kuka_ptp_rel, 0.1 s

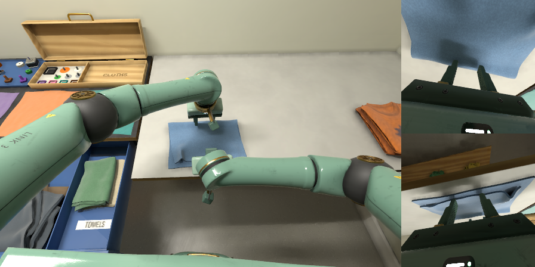R joints 54 18 -93 104 46 -100 117, 422 -12 829, 54 5 -84, -11 99 -1, 52. L joints 73 1 -90 52 85 -83 87, 574 14 845, 21 2 -98, -12 99 -1, 46. Torso joints 368. Base. Head 3 54. Camera 129 4 1394, 58 3 -81, 5 -100 0

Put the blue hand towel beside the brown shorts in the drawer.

R: PTP_REL {A1 0.01, A2 -0.16, A3 0.00, A4 -0.26, A5 -0.02, A6 0.10, A7 -0.08}
